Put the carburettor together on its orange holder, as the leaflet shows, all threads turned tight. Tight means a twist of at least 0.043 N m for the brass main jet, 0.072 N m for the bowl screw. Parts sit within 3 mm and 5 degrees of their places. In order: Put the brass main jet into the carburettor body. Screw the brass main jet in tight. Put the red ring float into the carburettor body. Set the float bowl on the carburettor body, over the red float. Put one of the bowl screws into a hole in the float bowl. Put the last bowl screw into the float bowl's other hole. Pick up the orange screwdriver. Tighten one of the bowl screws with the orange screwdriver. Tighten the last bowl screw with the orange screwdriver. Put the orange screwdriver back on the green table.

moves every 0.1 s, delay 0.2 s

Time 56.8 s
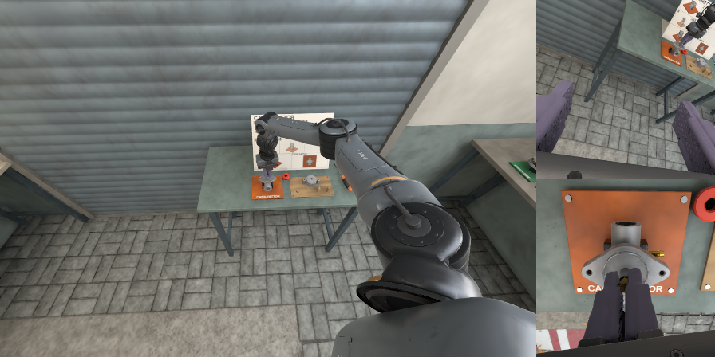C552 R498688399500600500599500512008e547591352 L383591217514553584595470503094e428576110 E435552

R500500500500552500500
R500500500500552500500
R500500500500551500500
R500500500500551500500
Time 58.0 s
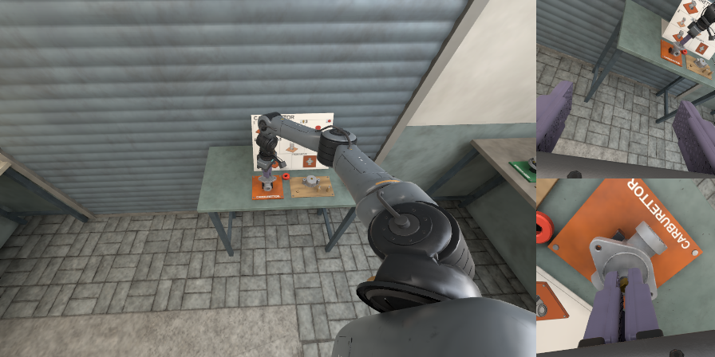C552 R498688399500600500431500428008e547598350 L383591217514553584595470503094e428576110 E435552

R500500500500552500500
R500500500500550500500
R500500500500544500500
R500500500500534500509
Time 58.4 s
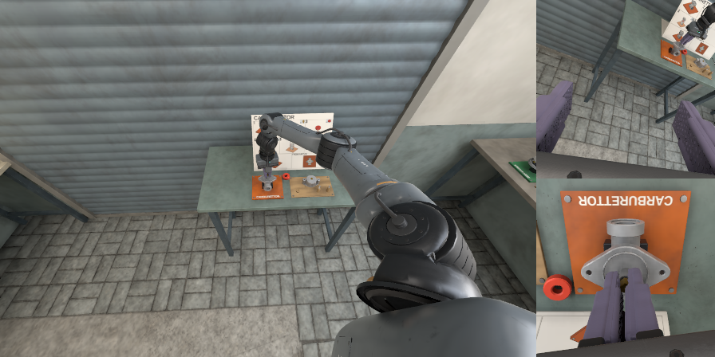C552 R498688399500600500401500489008e547600350 L383591217514553584595470503094e428576110 E435552

R500500500500519500500
hold
R500500500500501500500
hold
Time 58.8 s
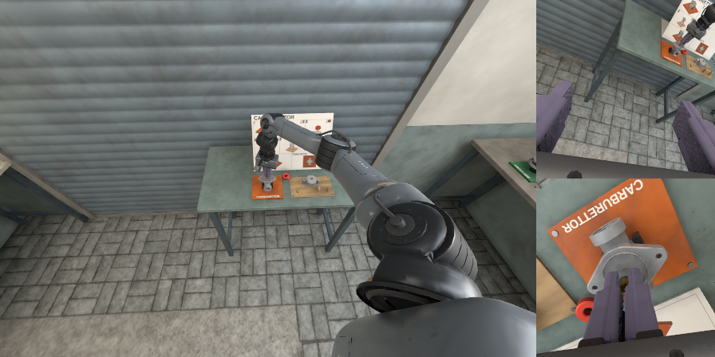C552 R498688399500600500405500530016e546601349 L383591217514553584595470503094e428576110 E435552

hold
R500500500500497500500
R500500500500485500500
R500500500500471500500
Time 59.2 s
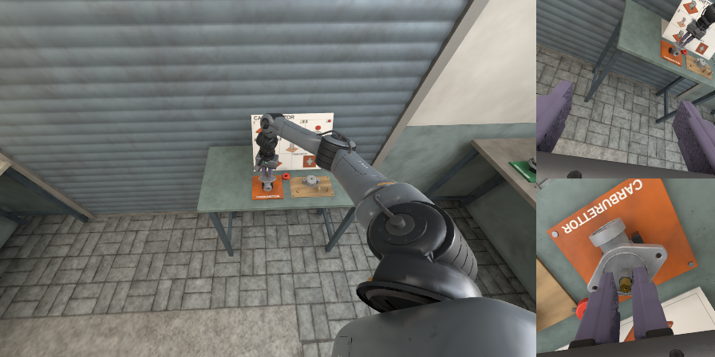C552 R498688399500600500404500529017e546601349 L383591217514553584595470503094e428576110 E435552

R500500500500459500500
R499499500500451500500
R500499500500447500500
R500500500500446500500
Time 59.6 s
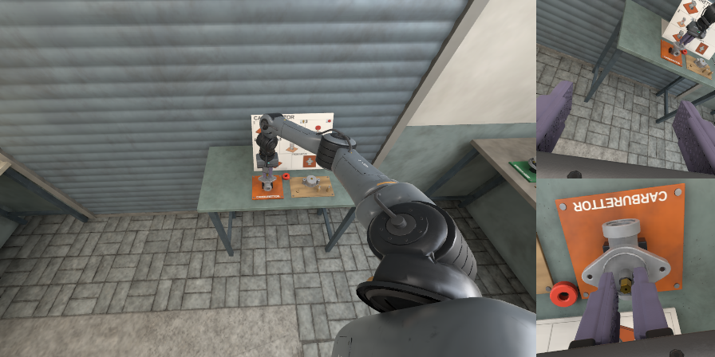C552 R498688399500600500402500481017e547600349 L383591217514553584595470503094e428576110 E435552

R500500500500447500500
R500500500500447500500
R500500500500446500500
R500500500500446500500
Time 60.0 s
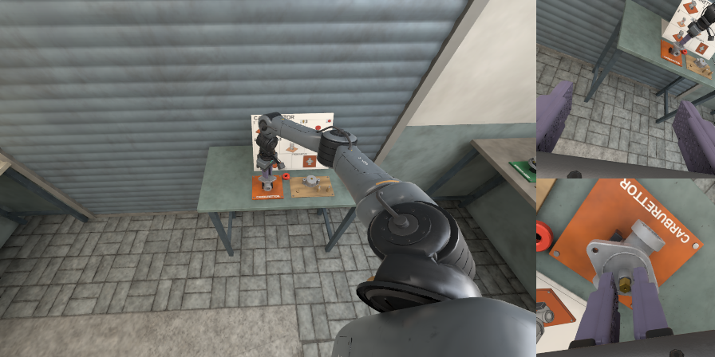C552 R498688399500600500455500411017e547598350 L383591217514553584595470503094e428576110 E435552

R500500500500447500500
R500500500500447500500
R500500500500447500500e499491503
R500500500500446500500
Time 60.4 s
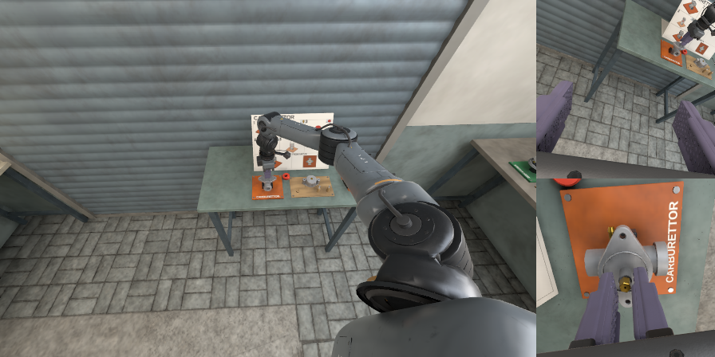C552 R498688399500600500524500403017e547596351 L383591217514553584595470503094e428576110 E435552

R500499501500446500500
R500500500500447500500
R500500500501447500500
R500500500501446500500
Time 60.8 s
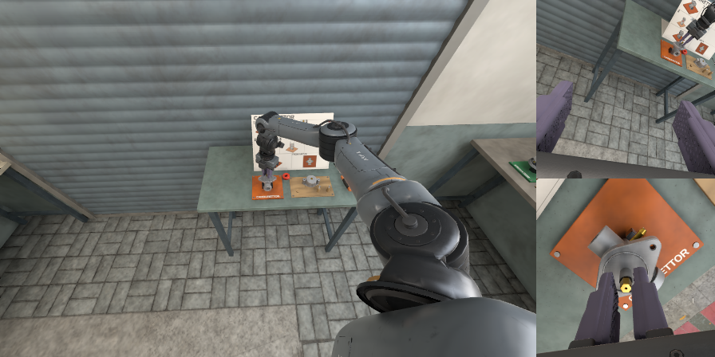C552 R498688400500600500587500451017e546593352 L383591217514553584595470503094e428576110 E435552

R500500500500447500500
R499500500500448500500
R500500500500455500500
R501500500500464500500
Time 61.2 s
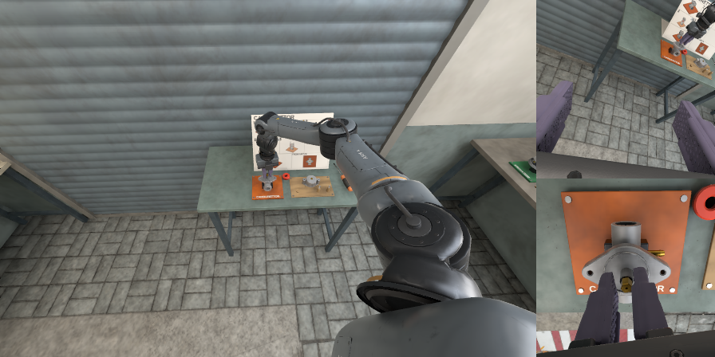C552 R498688399500600500595500530017e547591352 L383591217514553584595470503094e428576110 E435552

R501500500500479500500
hold
hold
R500500500500500500490
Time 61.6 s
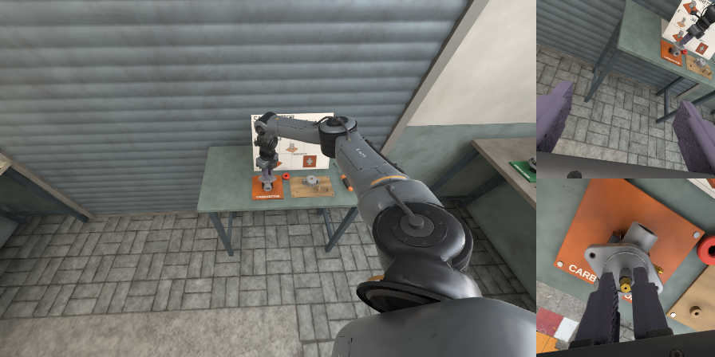C552 R498688399500600500573500568017e546589353 L383591217514553584595470503094e428576110 E435552

hold
hold
hold
hold
hold
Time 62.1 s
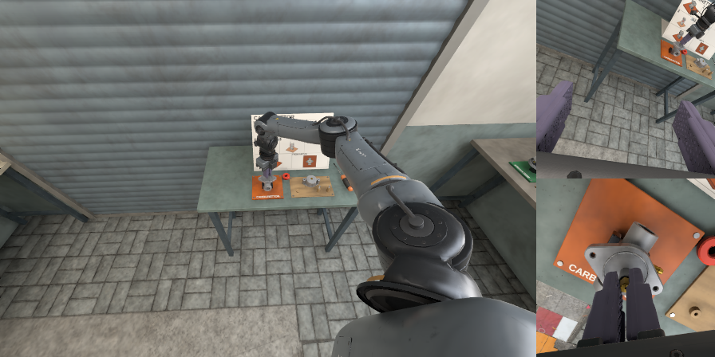C552 R498688399500600500573500568009e547589353 L383591217514553584595470503094e428576110 E435552

R500500500500501500497
hold
R500500500500500500500
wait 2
R499500500500514500500
R499500500500530500500
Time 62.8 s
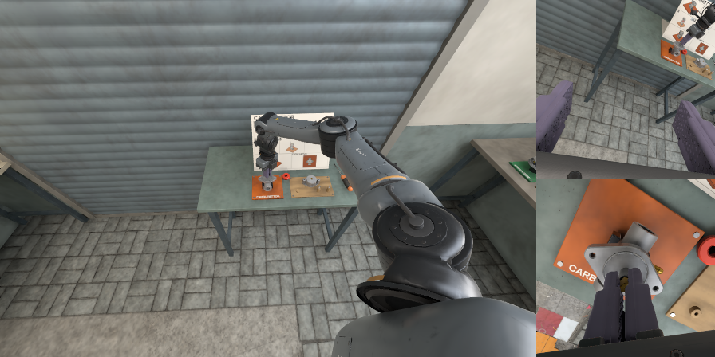C552 R498688399500600500574500568008e547589353 L383591217514553584595470503094e428576110 E435552

R499500500500542500500
R500500500500549500500
R500500500500552500500
R500500500500552500500
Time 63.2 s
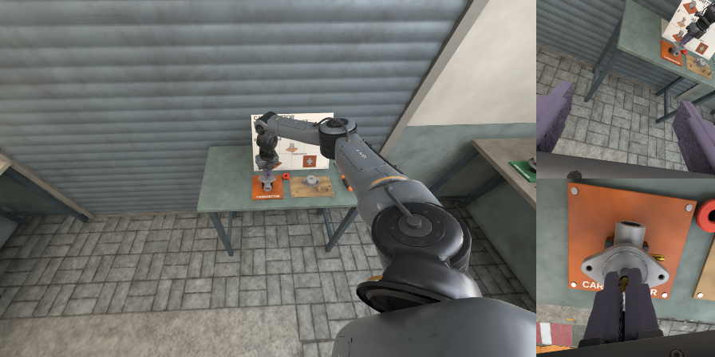C552 R498688399500600500599500515008e547591352 L383591217514553584595470503094e428576110 E435552

R500500500500552500500
R500500500500553500500
R500500500500553500500
R500500500500553500500
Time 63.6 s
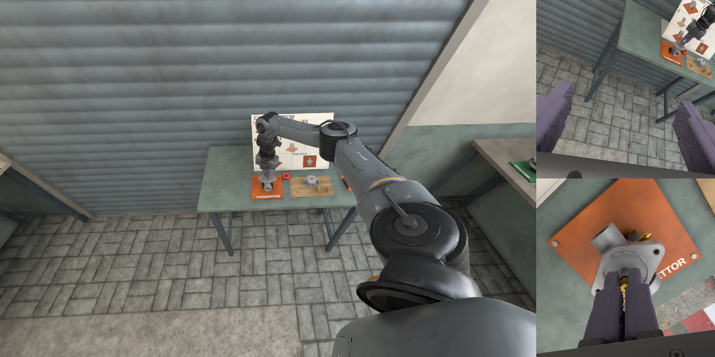C552 R498688399500600500580500440008e547594352 L383591217514553584595470503094e428576110 E435552

R500500500500553500500
R500500500500553500500
R500500500500553500500
R500500500500552500500
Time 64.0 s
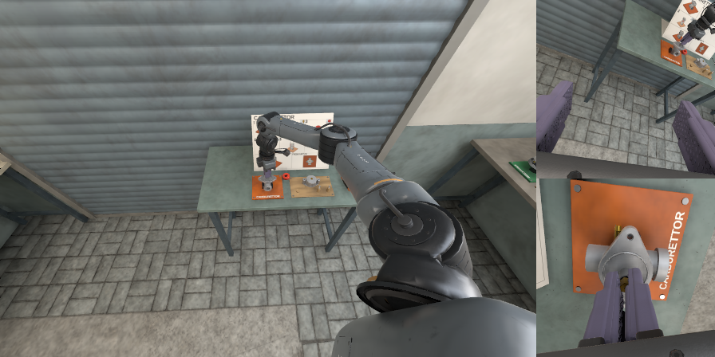C552 R498688399500600500512500401008e547596351 L383591217514553584595470503094e428576110 E435552

R500500500500552501500e501503500
R500500500500551501500
R500500500500545500500
R500500500500536500500
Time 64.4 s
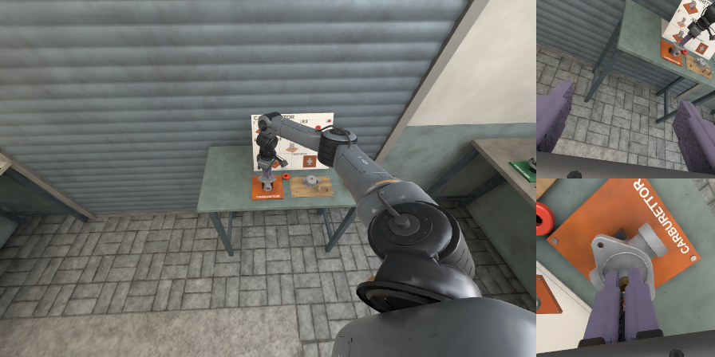C552 R498688399500600500438500422008e547598350 L383591217514553584595470503094e428576110 E435552

R500500500500521500504
hold
hold
hold
